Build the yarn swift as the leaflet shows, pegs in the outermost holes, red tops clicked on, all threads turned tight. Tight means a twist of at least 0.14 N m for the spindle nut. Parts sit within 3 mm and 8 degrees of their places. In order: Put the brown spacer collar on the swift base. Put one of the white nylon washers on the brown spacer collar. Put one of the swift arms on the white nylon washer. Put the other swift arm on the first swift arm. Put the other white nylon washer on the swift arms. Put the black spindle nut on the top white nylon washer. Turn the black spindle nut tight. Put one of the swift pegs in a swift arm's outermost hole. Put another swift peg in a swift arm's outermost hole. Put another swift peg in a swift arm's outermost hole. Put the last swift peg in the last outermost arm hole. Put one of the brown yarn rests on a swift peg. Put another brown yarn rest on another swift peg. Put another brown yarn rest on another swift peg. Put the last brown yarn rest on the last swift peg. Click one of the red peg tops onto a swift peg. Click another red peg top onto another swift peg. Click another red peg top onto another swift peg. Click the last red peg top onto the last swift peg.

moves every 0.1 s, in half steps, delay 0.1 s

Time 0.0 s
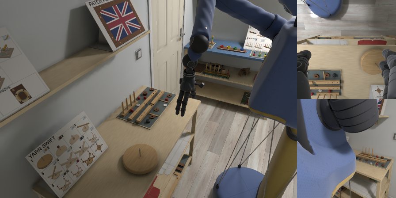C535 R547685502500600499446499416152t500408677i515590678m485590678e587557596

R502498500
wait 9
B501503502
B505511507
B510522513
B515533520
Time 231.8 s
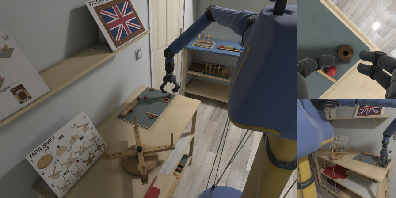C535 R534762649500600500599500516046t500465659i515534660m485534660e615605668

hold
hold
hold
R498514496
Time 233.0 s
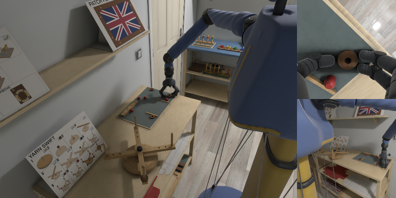C535 R533772648500600500599500516044t500466658i515532660m485532660e610611667

hold
Rt500506500i500496500m500495500
Ri500496501m500496501
Ri500496501m500496501
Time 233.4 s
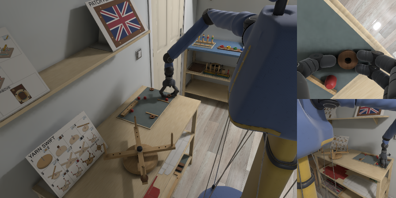C535 R533772648500600500599500516035t500470658i515528659m485528659e610611667

Rt500498501i500496501m500499501
Rt500499500i500499500
Rt500502499i500499499m500499499
Rt500505499i500498499m500497499
Rt500505499
R504502498t500505499i500496499m500496499
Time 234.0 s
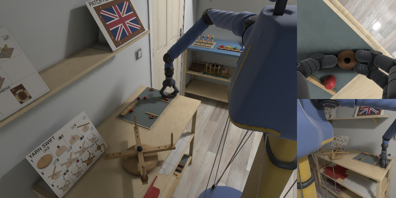C535 R533772648500600500599500516033t500471658i515526659m485526659e610611667

hold
Rm500496499
hold
R504500498
R503494497
R503486497
R495474489
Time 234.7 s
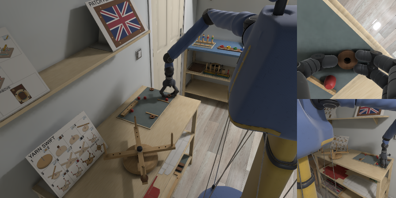C535 R533772648500600500599500516032t500471658i515526659m485526659e611610667

R486462478
R472458456500494500500e474488496
R455456437500490500500e455486491
R441452415500484500500e437488486
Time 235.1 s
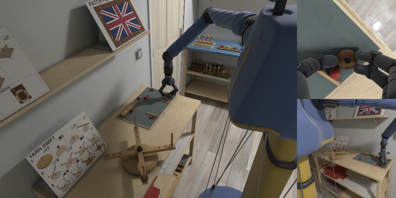C535 R528764640500600500598500519032t500471658i515526659m485526659e607607667

R432448405500482500500e427486482
R432450399500478500500
R431448397500476500500
R433452396501476497500
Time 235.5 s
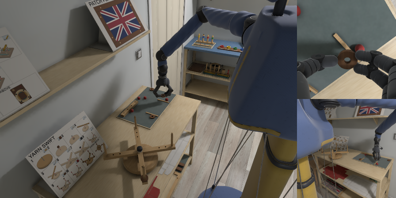C535 R515755623499600500595501532032t500471658i515526659m485526659e592604663

R432452399499474498500
R433454396500472500500e408484459
R432454394500470500500e406482454
R432454394500470500500e406484449
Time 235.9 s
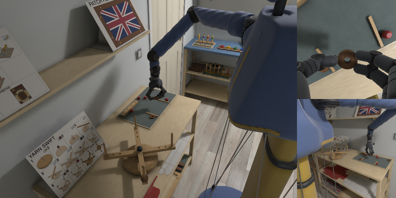C535 R499745599500600500585500552032t500471658i515526659m485526659e572601654

R435456395499468498500e409486446
R435458395500468500500e409482442
R431456393500468500500
R433458392500466500500
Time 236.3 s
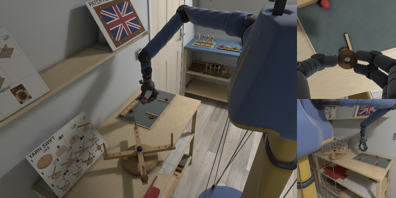C535 R484736578500600500571500570032t500471658i515526659m485526659e553597642

R435458391498466501500
R436460393500466500500
R436460393500466500500e418476418
R436462388500466500500
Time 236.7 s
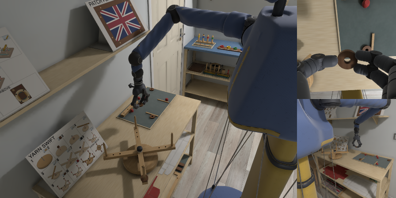C535 R472729559500600500554500584032t500471658i515526659m485526659e535592626

R439462389500468500500
R440464387498468501500
R438464388499468503500
R440468389501468502500
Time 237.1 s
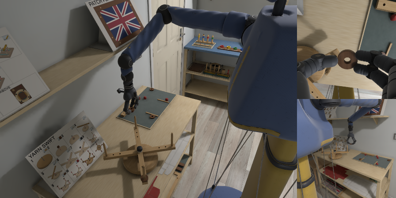C535 R457721533500600500530500595032t500471658i515526659m485526659e520588608

R441470386500470500500e439482391
R442470383500472500500e443484390
R442472381499472503500
R443474381499474503500
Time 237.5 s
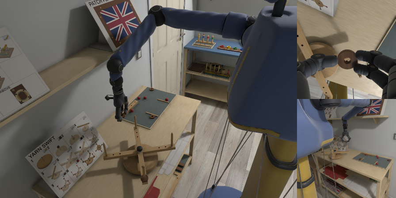C535 R446716513501600500512500599032t500471658i515526659m485526659e508584585

R450482380501476502500
R451482377501478502500
R456486379501480502500
R465494395499484503500
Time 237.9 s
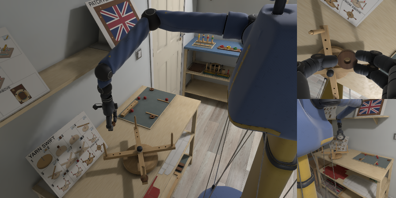C535 R433713485501600500493500600032t500471658i515526659m485526659e500584560

R474498411499488503500
R484500439499492503500
R492500458
R500500480500498500500
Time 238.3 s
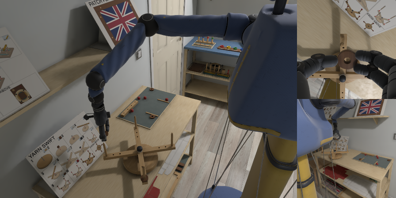C535 R429713471500600500486500599032t500471658i515526659m485526659e498586546

hold
hold
R502498499
hold
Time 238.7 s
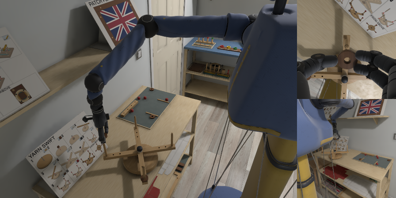C535 R429713470500600500486500599032t500471658i515526659m485526659e497586545

R498502496
R490520493498500501500
R488536492t500506498i500496499m500496499
R492544497
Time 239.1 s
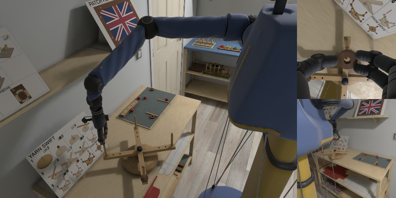C535 R427719469500600499486501599032t500471658i515526659m485526659e497589543

R497538499
R502530499
R504522498
R504516498
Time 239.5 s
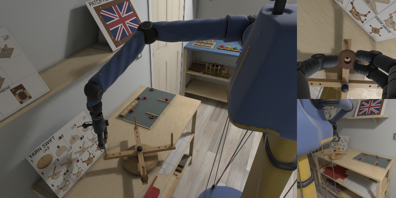C535 R426725469500600499486501599032t500472658i515526660m485526660e497594541

R502514499
R502512499
R502514499
R501518497
